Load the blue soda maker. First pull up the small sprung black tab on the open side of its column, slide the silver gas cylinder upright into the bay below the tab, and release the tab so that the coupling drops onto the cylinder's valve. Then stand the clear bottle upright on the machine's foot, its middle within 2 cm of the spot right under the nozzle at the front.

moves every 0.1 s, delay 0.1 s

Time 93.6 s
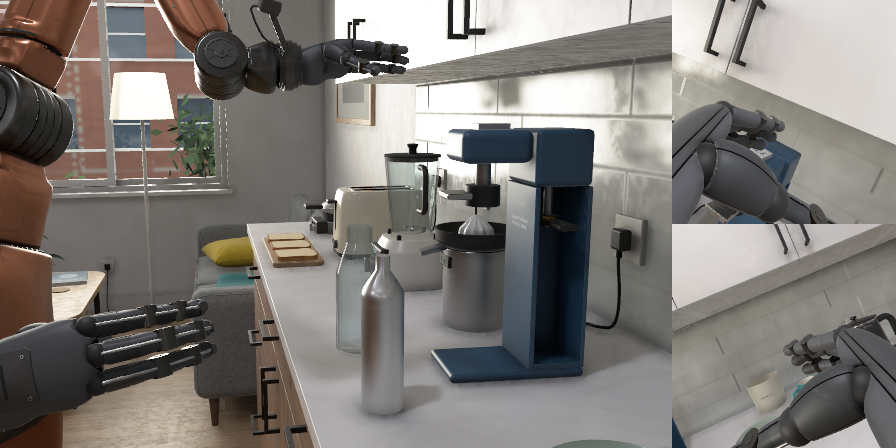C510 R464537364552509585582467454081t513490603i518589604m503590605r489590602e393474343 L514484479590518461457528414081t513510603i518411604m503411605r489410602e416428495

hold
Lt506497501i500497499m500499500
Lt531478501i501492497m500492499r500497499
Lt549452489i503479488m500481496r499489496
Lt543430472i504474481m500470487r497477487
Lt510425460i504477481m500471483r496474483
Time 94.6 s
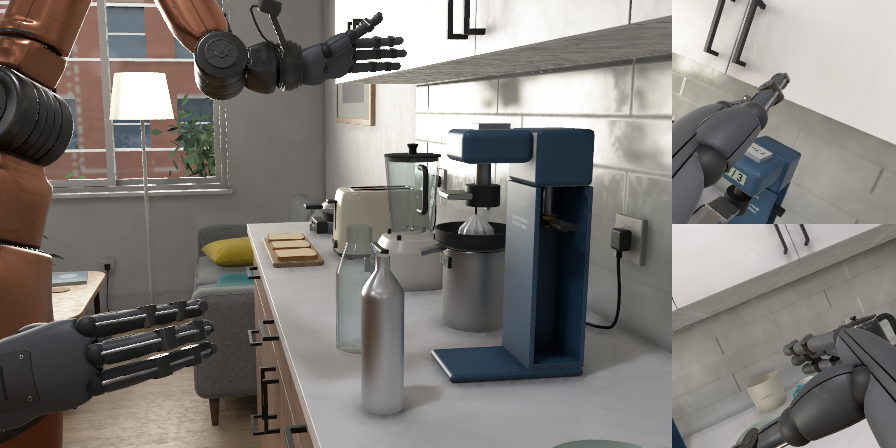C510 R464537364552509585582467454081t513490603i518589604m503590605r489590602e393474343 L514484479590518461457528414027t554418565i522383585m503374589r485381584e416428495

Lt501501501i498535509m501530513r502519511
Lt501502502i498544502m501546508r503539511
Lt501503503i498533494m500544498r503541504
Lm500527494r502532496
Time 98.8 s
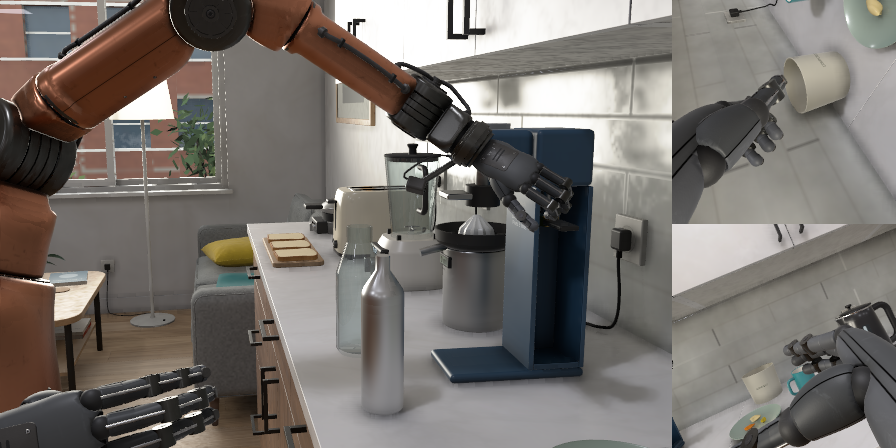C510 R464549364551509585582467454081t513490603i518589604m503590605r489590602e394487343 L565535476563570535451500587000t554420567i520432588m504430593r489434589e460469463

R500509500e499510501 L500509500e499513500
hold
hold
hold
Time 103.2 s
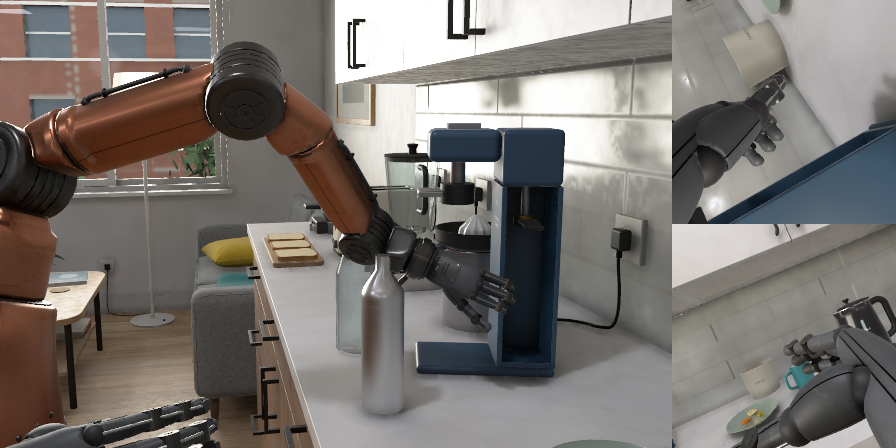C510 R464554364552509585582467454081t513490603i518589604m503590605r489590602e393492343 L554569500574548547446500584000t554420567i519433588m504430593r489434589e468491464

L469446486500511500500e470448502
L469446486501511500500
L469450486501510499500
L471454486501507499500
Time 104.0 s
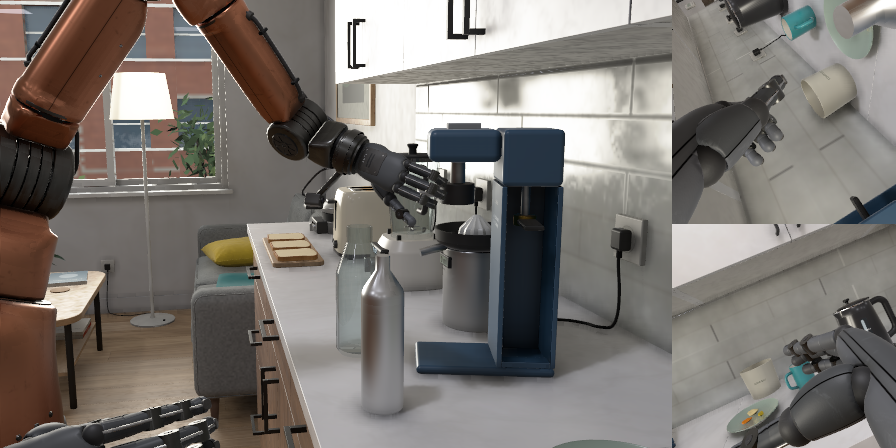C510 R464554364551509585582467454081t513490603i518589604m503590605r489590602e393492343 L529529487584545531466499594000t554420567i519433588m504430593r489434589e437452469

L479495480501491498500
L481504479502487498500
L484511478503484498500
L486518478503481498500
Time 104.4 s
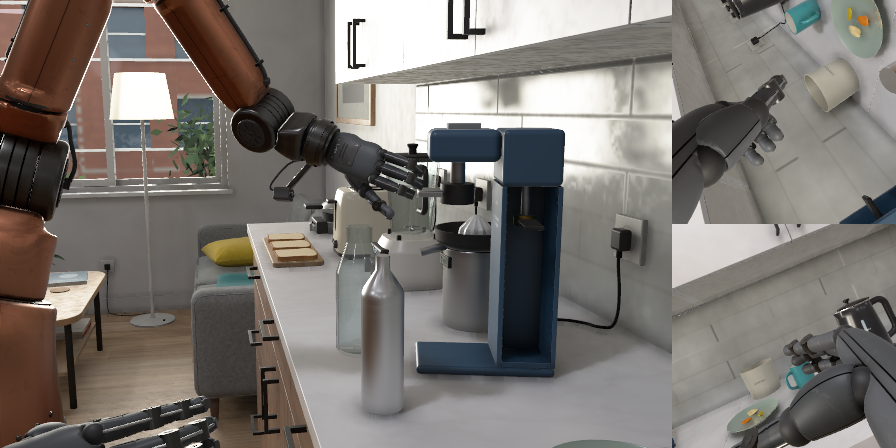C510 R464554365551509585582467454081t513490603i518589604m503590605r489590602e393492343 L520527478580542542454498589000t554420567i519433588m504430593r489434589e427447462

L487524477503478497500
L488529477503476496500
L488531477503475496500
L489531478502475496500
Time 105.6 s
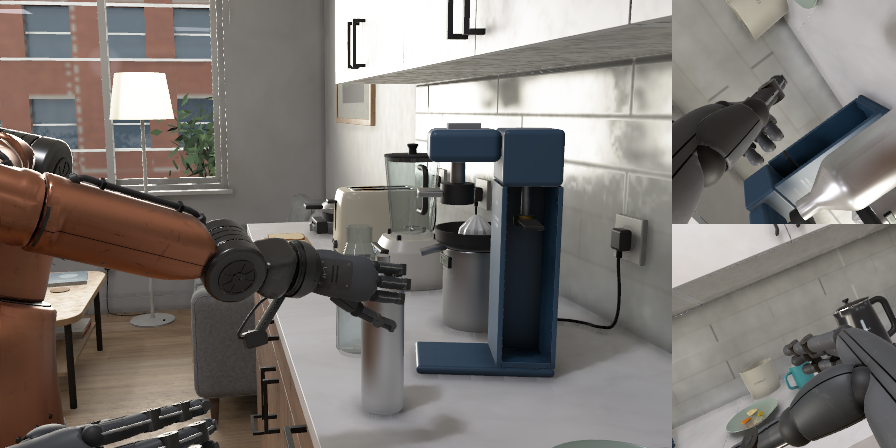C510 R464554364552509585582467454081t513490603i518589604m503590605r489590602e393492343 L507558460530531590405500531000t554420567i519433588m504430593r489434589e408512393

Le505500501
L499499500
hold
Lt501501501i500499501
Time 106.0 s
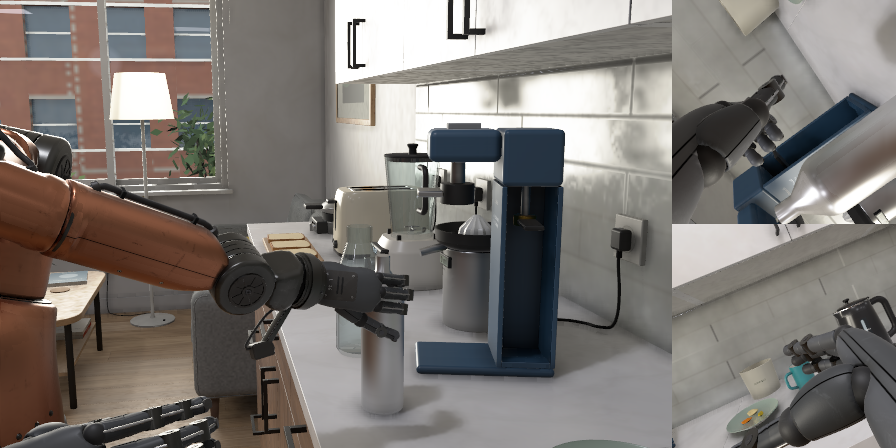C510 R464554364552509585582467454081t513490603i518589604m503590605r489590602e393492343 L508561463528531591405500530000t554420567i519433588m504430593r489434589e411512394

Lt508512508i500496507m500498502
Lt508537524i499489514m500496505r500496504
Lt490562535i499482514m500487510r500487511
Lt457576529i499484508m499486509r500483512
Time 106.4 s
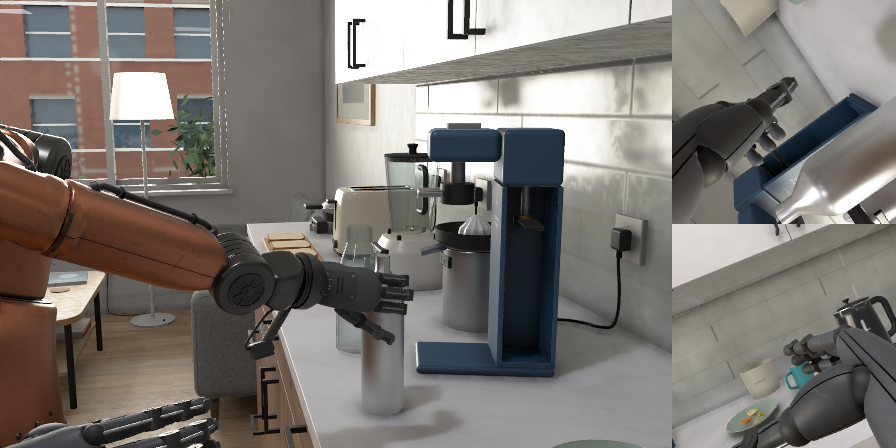C510 R464554364552509585582467454081t513490603i518589604m503590605r489590602e393492343 L508561462528531591405500530000t561431576i519427596m504428595r489433590e411512394

Lt453558515i499491502m499487506r500481508
Lt469531503
Lt489515497m500497501
Lt493506498
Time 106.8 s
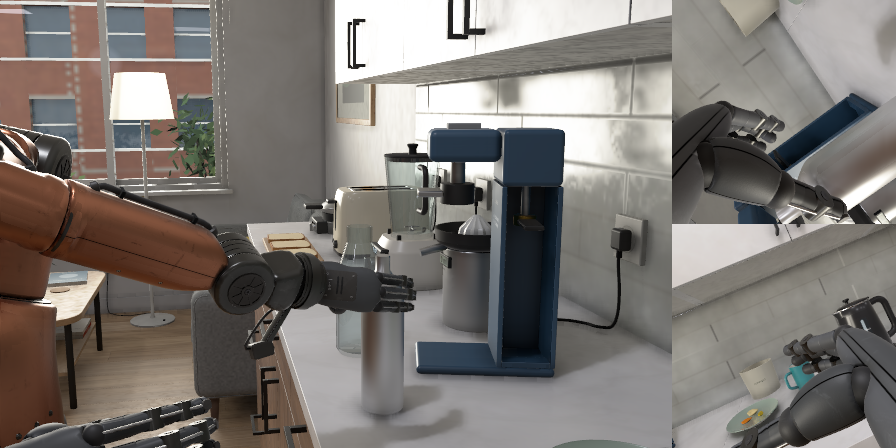C510 R464554364552509585582467454081t513490603i518589604m503590605r489590602e393492343 L508561462528531591405500530081t520504605i518411604m503411605r489411602e411512394

L501502503t494499500m500502500r500503500
L504508512t496491502i500504501m500504500
L507512519t498498500i500503501m500503500
L508512521r500501500
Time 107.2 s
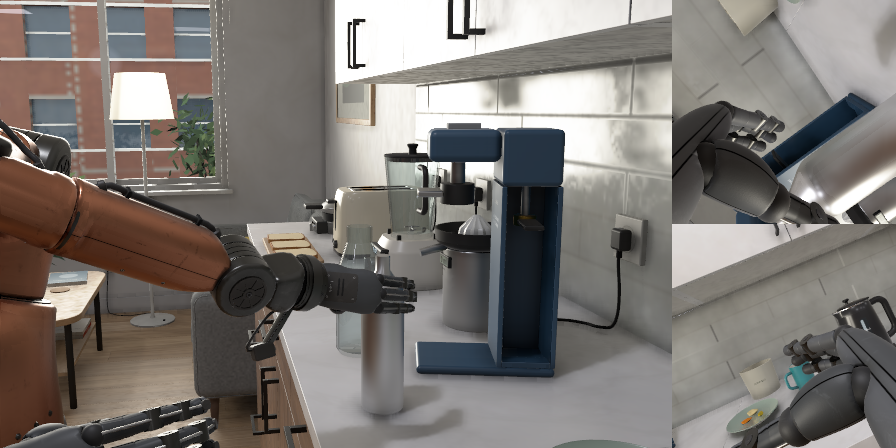C510 R464554364552509585582467454081t513490603i518589604m503590605r489590602e393492343 L509562464528531591405500530081t513506604i518412605m503413605r489412602e414510395

L507509520
L506507519t500502500
L504505516
L503502509
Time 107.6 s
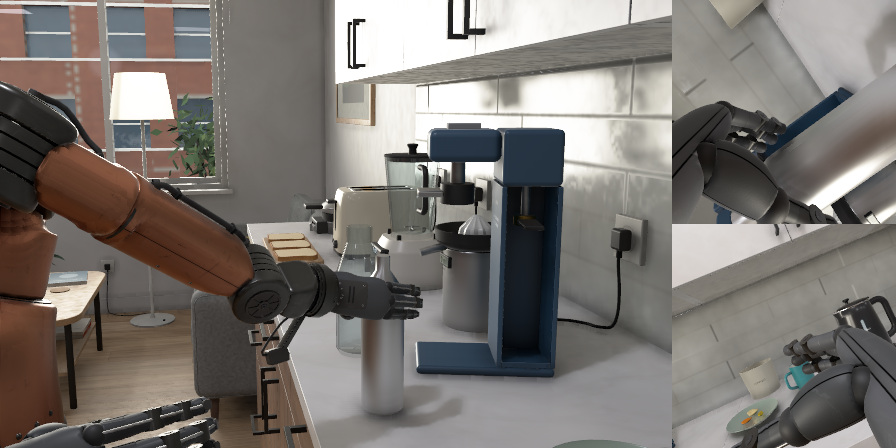C510 R464554364552509585582467454081t513490603i518589604m503590605r489590602e393492343 L512567473528531591405500530081t512507604i517414605m503414605r489413602e426507400

L501500503
hold
L499500500
Lt500495500i500504500m500506500r500504500
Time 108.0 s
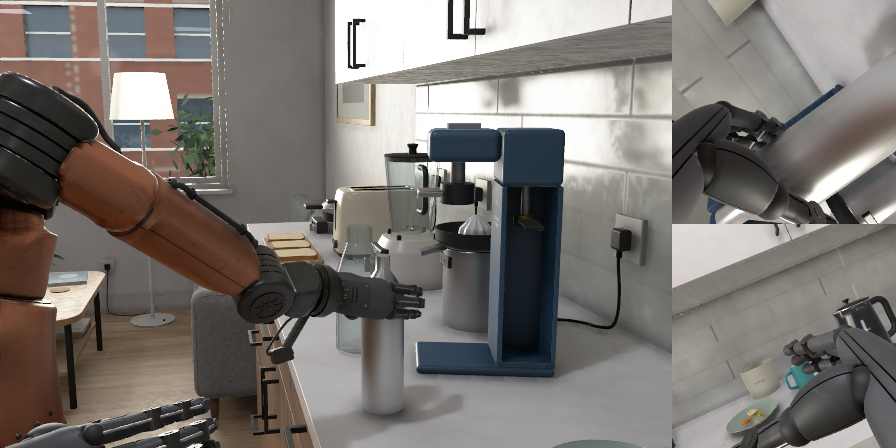C510 R464554364552509585582467454081t513490603i518589604m503590605r489590602e393492343 L513567476529531591405500530081t512507604i517414605m503414605r489413602e429506401

hold
Lt500495500i500504500m500506500r500504500
Lt500496500i500504500m500506501r500504500
Lt500495500i500505500m500506500r500504500
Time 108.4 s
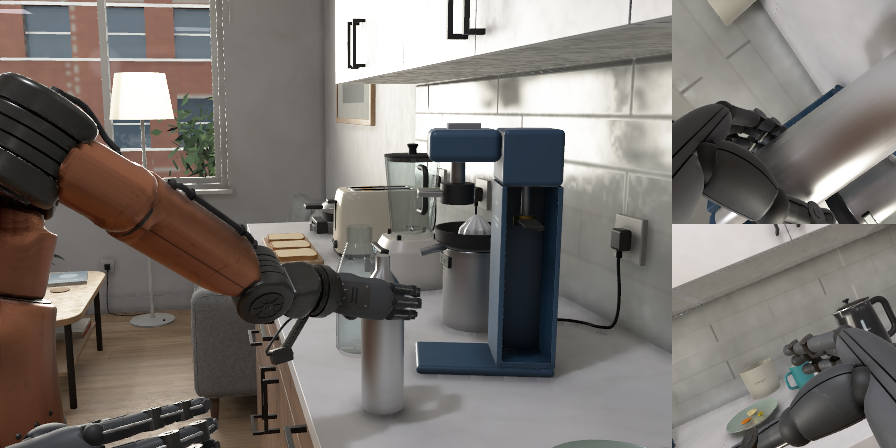C510 R464554364552509585582467454081t513490603i518589604m503590605r489590602e393492343 L513567476529531591405500530070t513502605i517419605m503420605r489417602e429506401

Lt500495500m500505500r500504500
Lt500495500i500504500m500505500r500505500
Lt500495500i500504500m500505500r500505500
Lt500495500i500505500m500501500r500505500
Lt500501500i500504500m500499500r500505500
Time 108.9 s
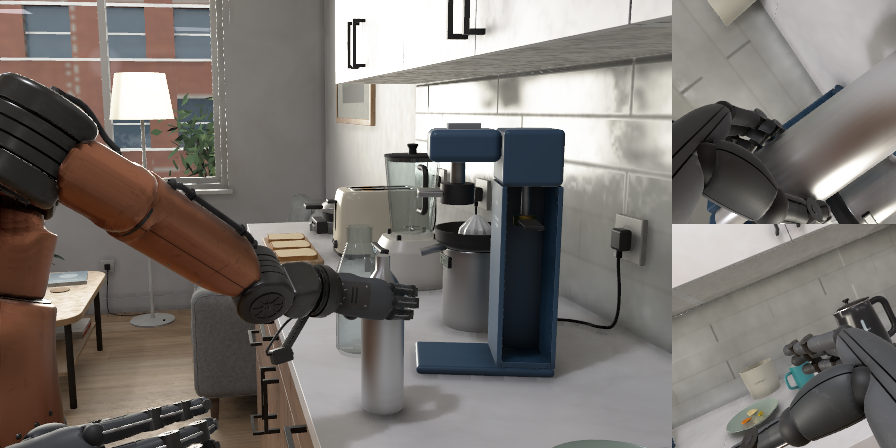C510 R464554364552509585582467454081t513490603i518589604m503590605r489590602e393492343 L513567476529531591405500530058t513496605i517425605m503426605r489424602e429506401

Lt500499500i500501500m500501500r500506500
Lt501482499i500509500m500506499
Lt502465494i500517499m500511499r500504500
Lt503457489i500523497m500513498r501506499
hold
Lt503458488i499524496m500514498
hold
Lm501514497
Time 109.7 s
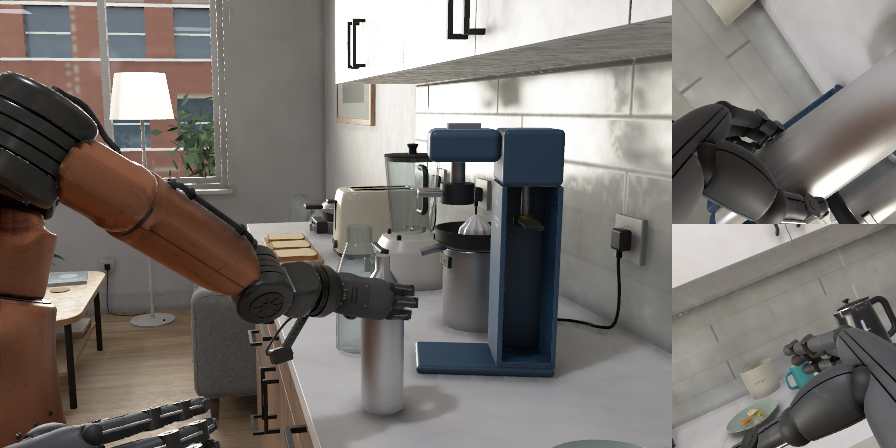C510 R464554364552509585582467454081t513490603i518589604m503590605r489590602e393492343 L513567476528531591405500530053t513493605i517428605m503427605r489429602e429506401

hold
L500497500
L500487500
L506480502
L524483506
L540490509499499500500
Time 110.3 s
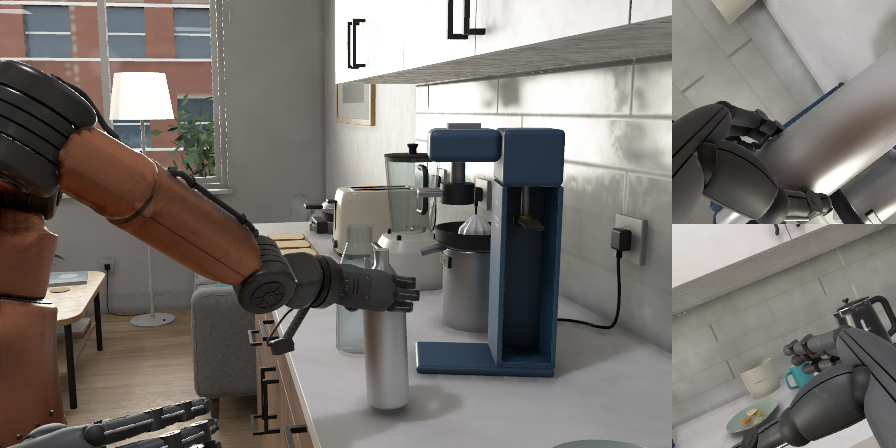C510 R464554364551509585582467454081t513490603i518589604m503590605r489590602e393492343 L514564476528531591405500530053t516493605i518428605m504428605r490430602e429503402

L548494510
L549495510499499499500t498458487r500506500
L548495510499499499500
L548494510499499499500
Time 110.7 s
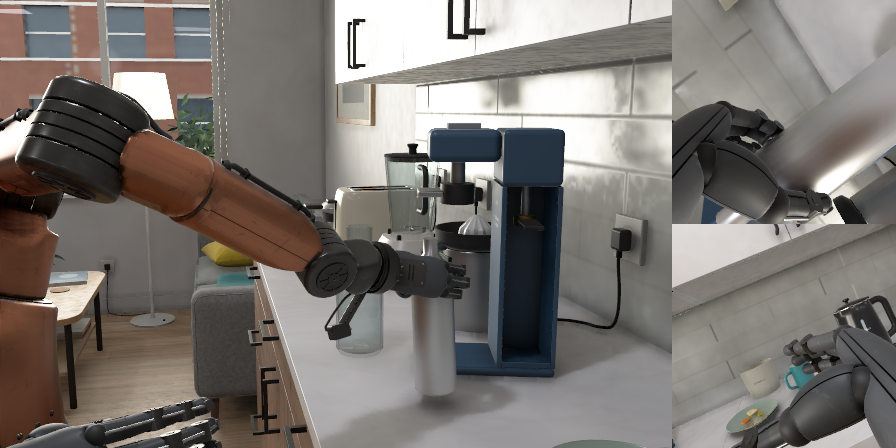C510 R464554364552509585582467454081t513490603i518589604m503590605r489590602e393492343 L533561480527532591404500528052t516493605i518428605m504428605r490430602e440508408

L548494511500499499500
L549495510499499499500t497458487
L547496508
L542497508499500500500
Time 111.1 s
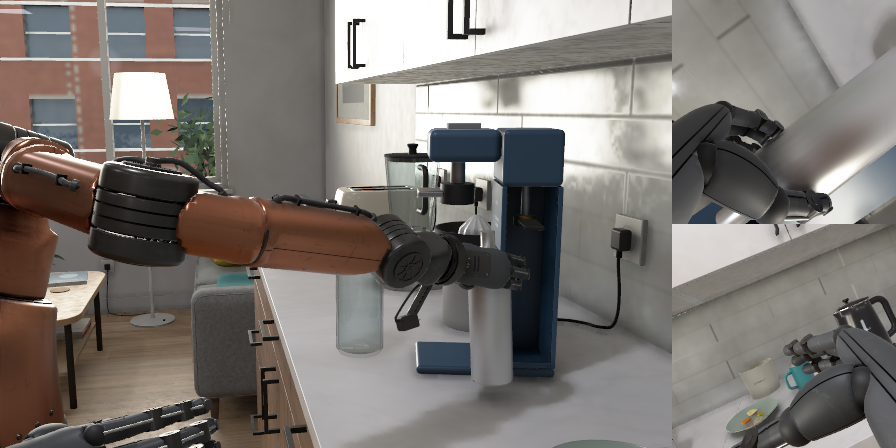C510 R464554364552509585582467454081t513490603i518589604m503590605r489590602e393492343 L554560486524534591403501526052t516493605i518428605m504428605r489431602e451528417

L531501509498500500500t496458487r501506499
L521504510497500500500
L513505510497500499500
L508505509497500499500
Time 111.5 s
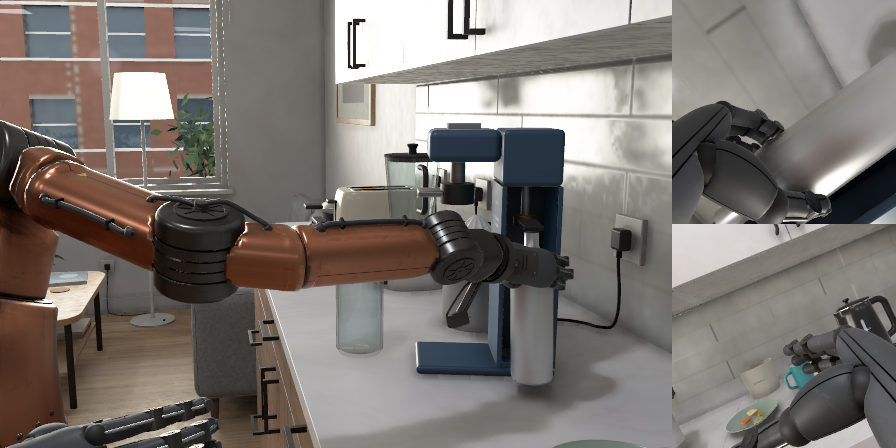C510 R464554364552509585582467454081t513490603i518589604m503590605r489590602e393492343 L568562490523537590403500525052t515493605i518428605m504428605r489431602e460537432

L504502505
hold
hold
hold
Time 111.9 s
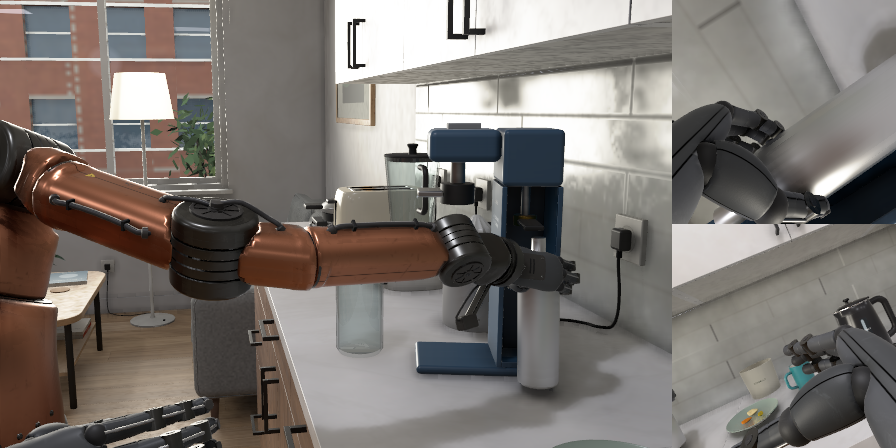C510 R464554364552509585582467454081t513490603i518589604m503590605r489590602e393492343 L571564492523539589403501525053t514493605i518428605m504428605r489430602e462537436

hold
hold
hold
L498496500t497458487i500524496r502506500
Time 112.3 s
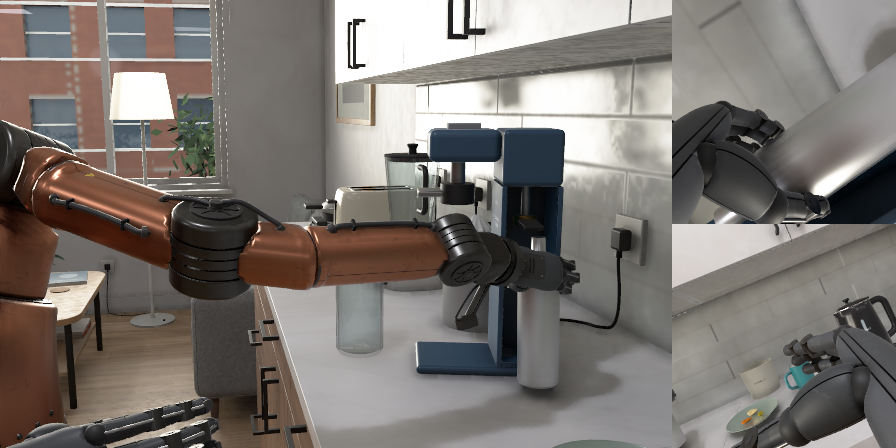C510 R464554364551509585582467454081t513490603i518589604m503590605r489590602e393492343 L571564492524539589403501525053t514493605i518428605m504428605r489430602e462537436

hold
hold
hold
L500498505498500500500
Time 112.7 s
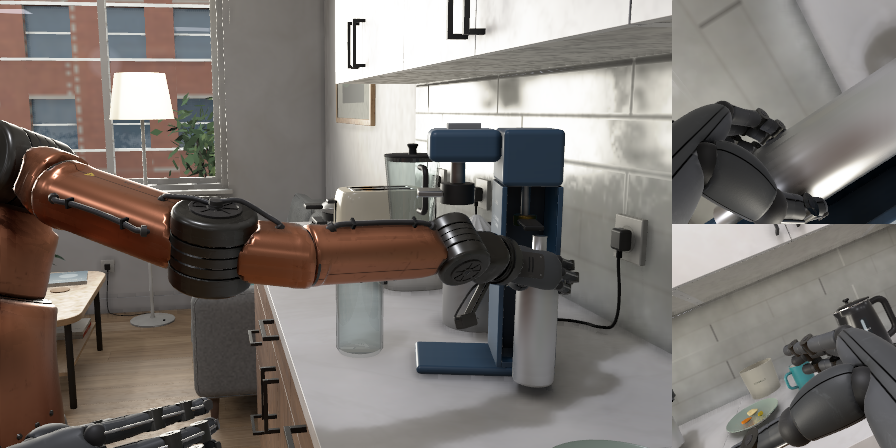C510 R464554364552509585582467454081t513490603i518589604m503590605r489590602e393492343 L570564492523539589403501525053t512493605i519428606m505427605r490429602e462537436

L501497511496501501500
L501496515496501501500
L501495513497500500500
L500492508498500500500t501459488r501506499
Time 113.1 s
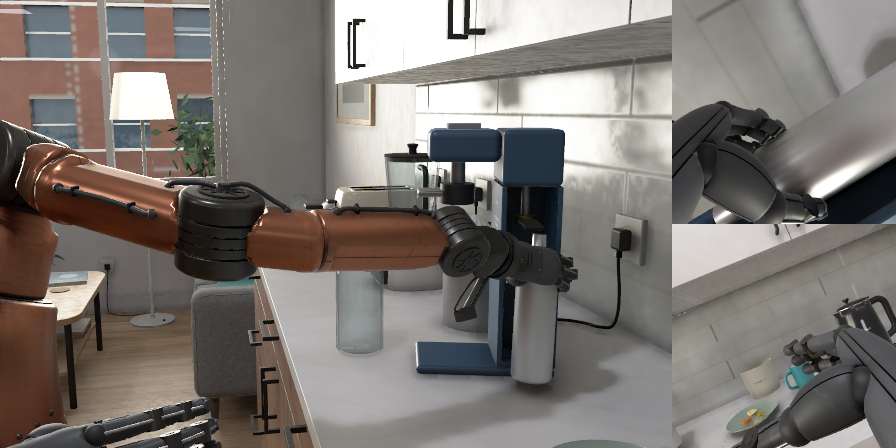C510 R464554364551509585582467454081t513490603i518589604m503590605r489590602e393492343 L571563497524543587403502526053t511493605i519428606m505427605r490429602e465531438

L500487504e502492501
L499487502502500500500e500498499
L499489502505500500500
L499492502507500499500
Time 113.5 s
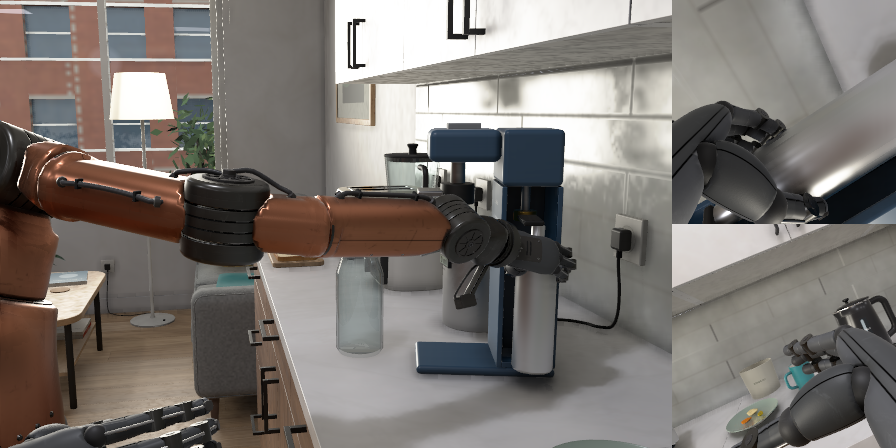C510 R464554364552509585582467454081t513490603i518589604m503590605r489590602e393492343 L571561499524543587403502526053t512493605i520428605m505427605r491429602e465530439

L499495503509500499500
L499498502509500499500
L499497502509500499500
L499498503509500499500t501458488i497524496m499514498r500506500
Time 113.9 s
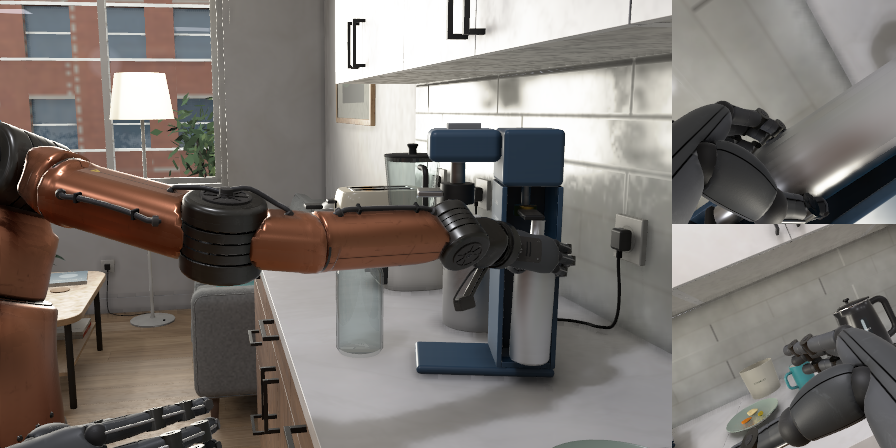C510 R464554364551509585582467454081t513490603i518589604m503590605r489590602e393492343 L572559500524533591403499526053t513493605i520428605m505428605r491429602e464535439

L499499503509500499500
L499501502508500499500
L499502502505500499500
L499503502
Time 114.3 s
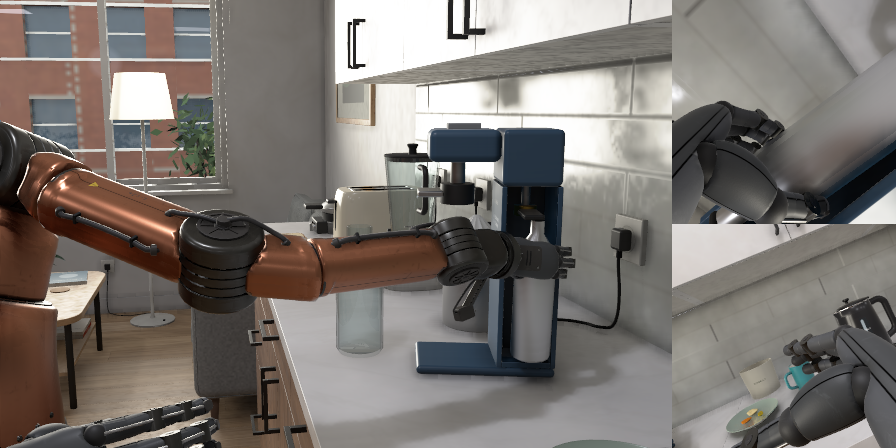C510 R464554364552509585582467454081t513490603i518589604m503590605r489590602e393492343 L572559501525520595403497526053t514493605i518428605m504428605r490430602e463543441

L499502502
hold
hold
hold
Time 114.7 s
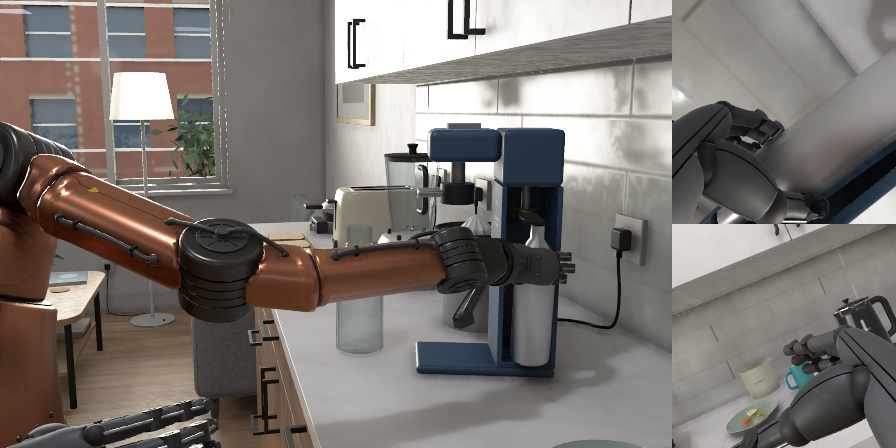C510 R464554364551509585582467454081t513490603i518589604m503590605r489590602e393492343 L572561501525519595403497526053t514493605i518428605m504428605r490430602e463545442

L498499502t499478497i499512499m500507499r501503500
Lt500501500i500501500m500501500r500501500
Lt500502500i500498500m500498500r500498500
Lt500504499i500496500m500496500r500496500
Lt499510499i500491500m500490500r500490500
Lt499509499i500490500m499490500r500490500
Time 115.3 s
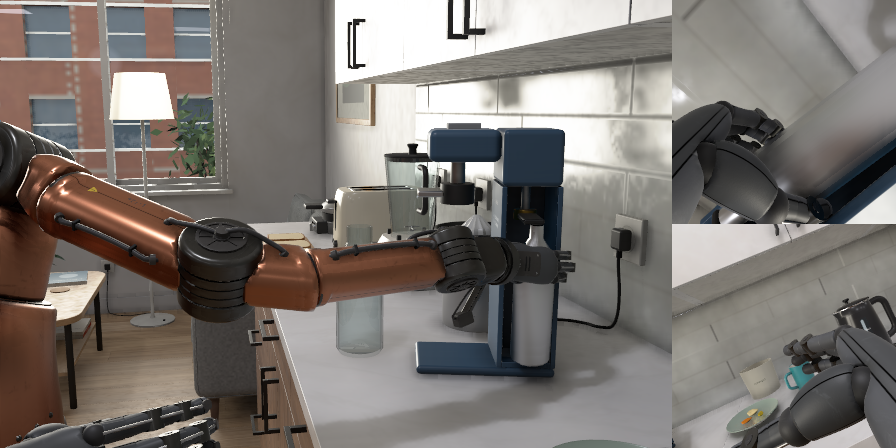C510 R464554364551509585582467454081t513490603i518589604m503590605r489590602e393492343 L572560502525518595403497526059t514496604i518424605m504425605r490427603e463545442

Lt498508500i500496500m499494500r500496500
Lt498507499i500503500m499503500
Lt498506499
L498501502t497506499
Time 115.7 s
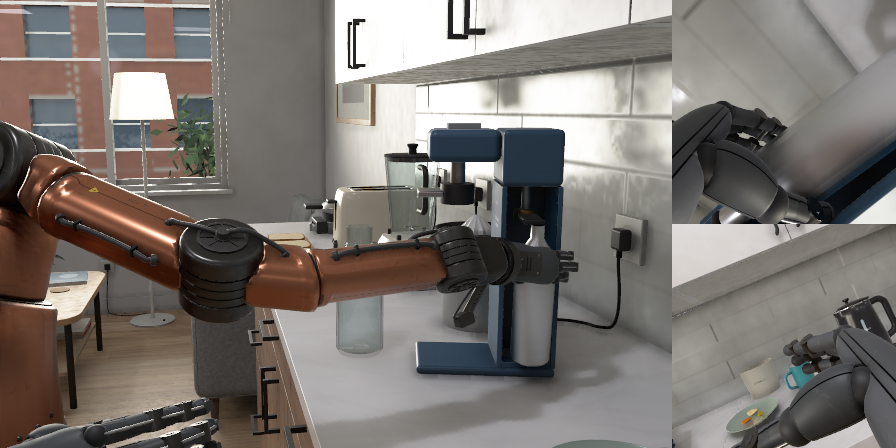C510 R464554364551509585582467454081t513490603i518589604m503590605r489590602e393492343 L572560502525519595403498526066t514498605i518420606m503419605r490420603e463545442

hold
Lt497507498
Lt497507498
L497501500e500497497
L497501497t497508498e499496495
L496500494e498497493
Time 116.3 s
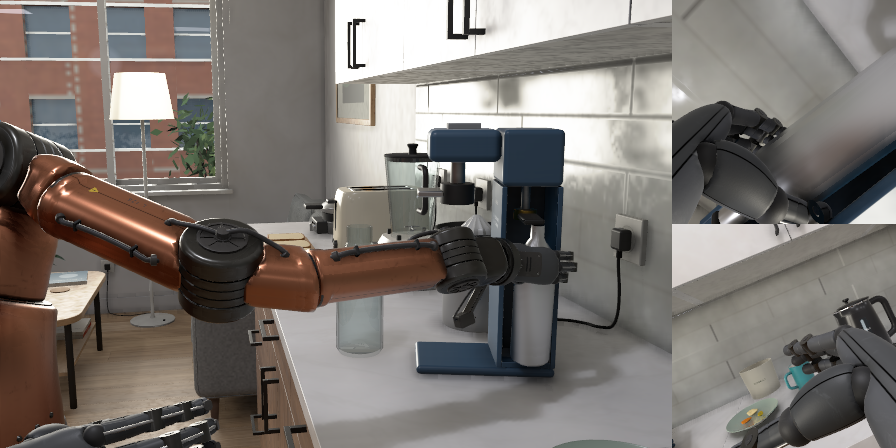C510 R464554364552509585582467454081t513490603i518589604m503590605r489590602e393492343 L572561501525519595403498526063t512497605i518421606m503421605r490421603e463545442

L495501493500500500500t499509499e497499492
L495501489t500509499e496499491
L495501486e494498489
L495501483t501499500e495498488
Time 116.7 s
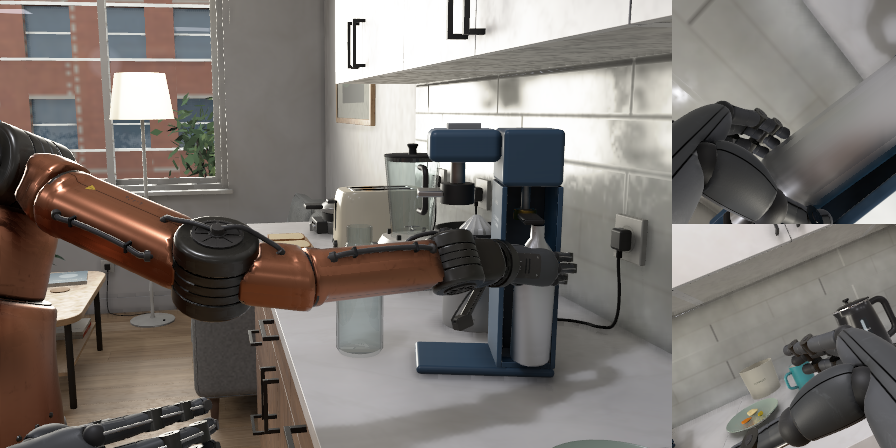C510 R464554364551509585582467454081t513490603i518589604m503590605r489590602e393492343 L570560497525518595403498526071t511505604i518421606m503421605r490421603e461544438

L496501482t502495501
L497501486t502494501
hold
hold
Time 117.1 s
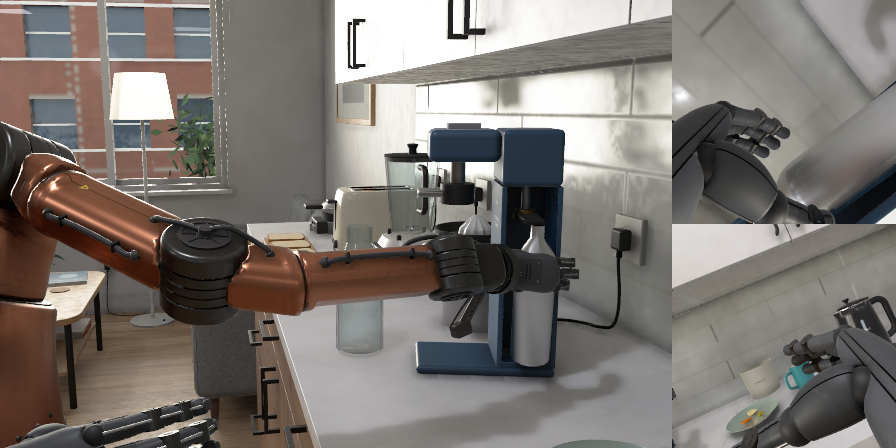C510 R464554364552509585582467454081t513490603i518589604m503590605r489590602e393492343 L569561491525518595403498526068t512502604i518421606m503421605r490421603e460544434

hold
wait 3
L500500500
hold
hold
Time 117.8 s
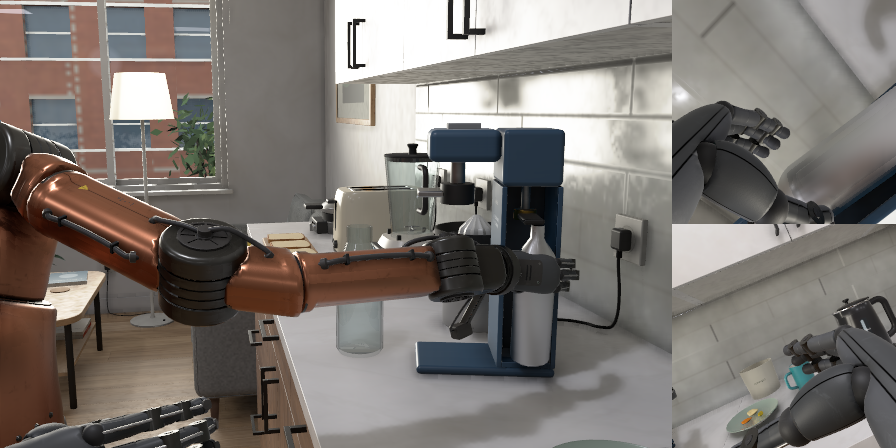C510 R464554364552509585582467454081t513490603i518589604m503590605r489590602e393492343 L569561491525519595403498526066t513500604i518421606m503421605r490421603e460544434

Lt500501500i500499499
Lt500508499i500490497m500495499r500498499
Lt500519495i500479491m500484495r500489497
Lt499525489i500474487m500478491r500482494
Lt499522487i500478487m500478490r500474488
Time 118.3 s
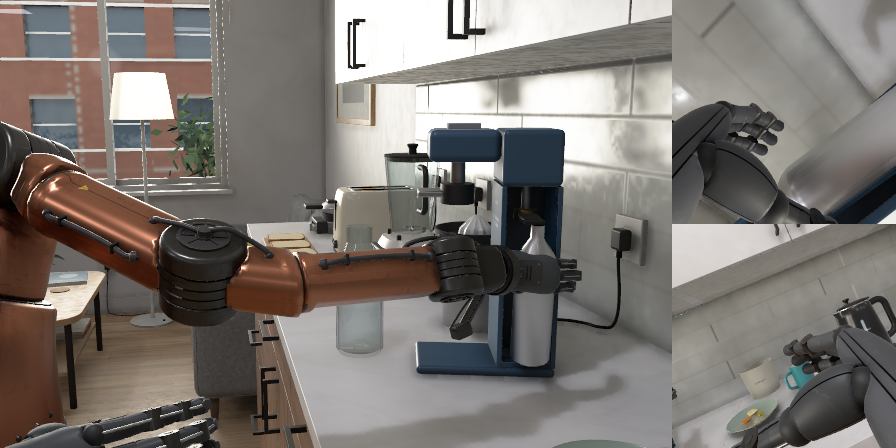C510 R464554364552509585582467454081t513490603i518589604m503590605r489590602e393492343 L569561491525518595403497526081t513517600i518403598m503407601r490411600e460544434

Lt499514489m500482490r500481490
Lt501507493m500489493
Lr500494495
Lr500496497
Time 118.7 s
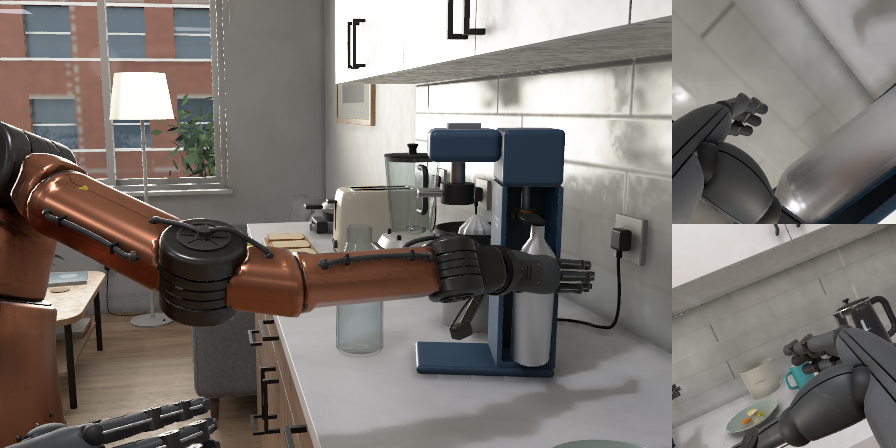C510 R464554364552509585582467454081t513490603i518589604m503590605r489590602e393492343 L569561491525518595403497526081t512531590i518390590m503390592r490392590e460544434

L499500500504503505500
L499502499512507515500
L499503497517511522500
L499504497518512524500
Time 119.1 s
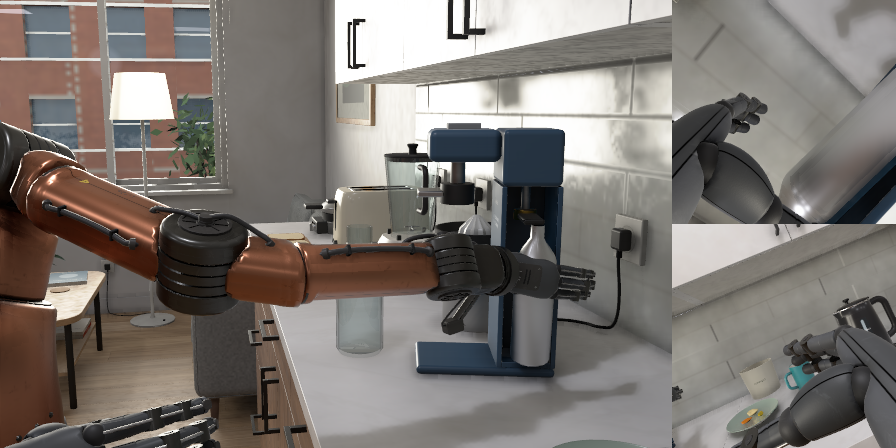C510 R464554364552509585582467454081t513490603i518589604m503590605r489590602e393492343 L569562490531510595409475533081t513531589i518390590m503389591r490389588e460537432

L498504497518513524500
L498503498517513524500
L499503500517512524500
L499503502518512523500
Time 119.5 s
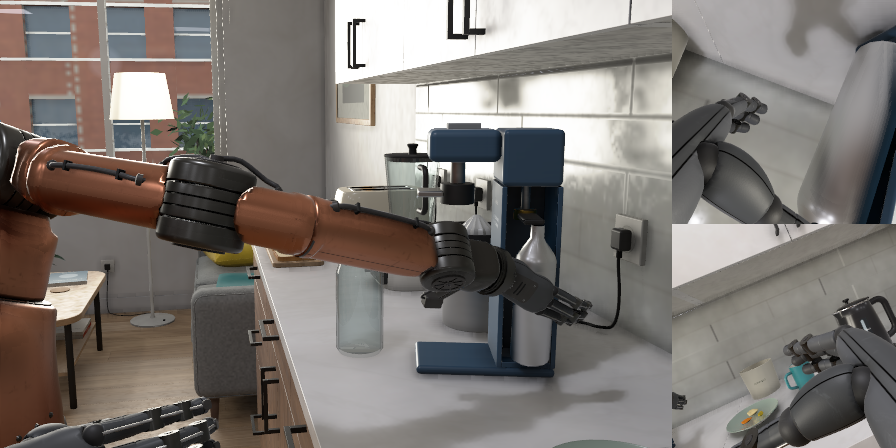C510 R464554364552509585582467454081t513490603i518589604m503590605r489590602e393492343 L569563489545500589428441537081t513531589i518390590m503389591r490389588e462525432

L499503504518513523500
L500502506518513524500
L500502508518512524500
L499502509517512524500
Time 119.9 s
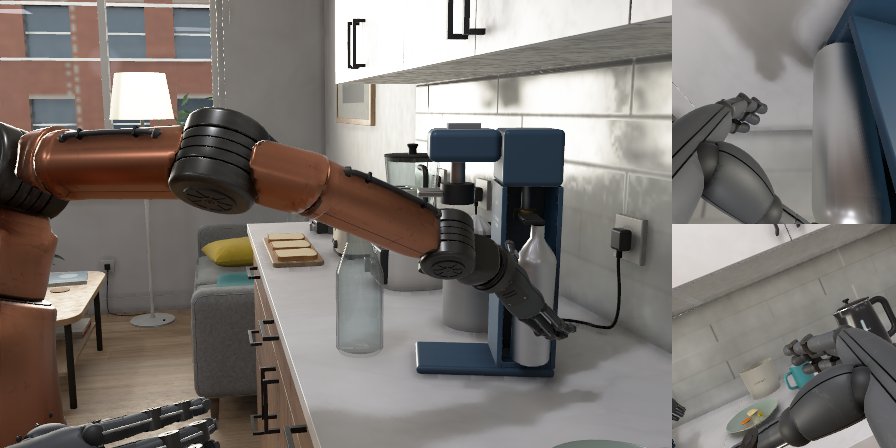C510 R464554364552509585582467454081t513490603i518589604m503590605r489590602e393492343 L570564491562496578460412527081t513531589i518390590m503389591r490389588e465514437

L500501510516511522500
L502500511515509520500e507496519
L504501512511505515500e507504518
L507501512504498508500e507512519
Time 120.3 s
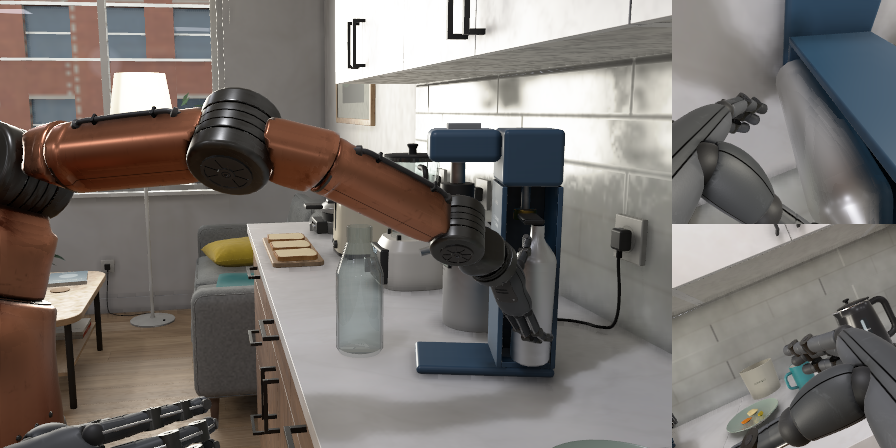C510 R464554364552509585582467454081t513490603i518589604m503590605r489590602e393492343 L571564495574500567493401508081t513531589i518390590m503389591r490389588e468509446

L507500513500495503500
L504499512498496501500
L502497511497498500500
L501495510
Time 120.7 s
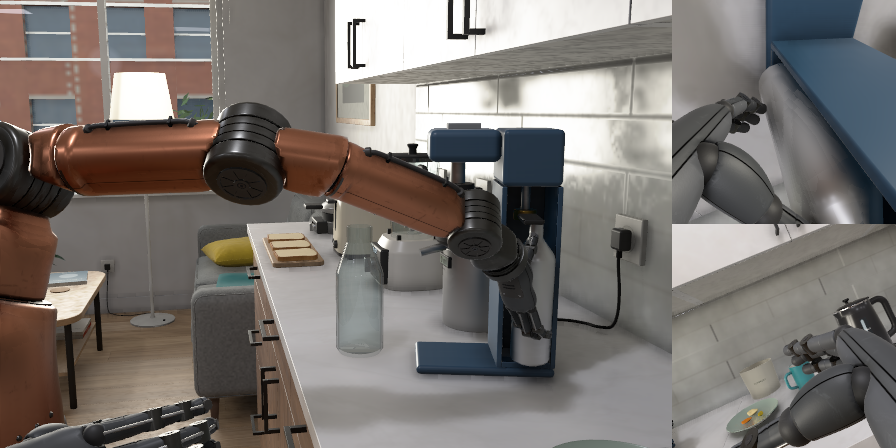C510 R464554364552509585582467454081t513490603i518589604m503590605r489590602e393492343 L573564500570504571498400508081t513531589i518390589m503389591r490389588e471513453

L501494507499499500500
L500491504
L500488503501498501500i501503503
L500487503
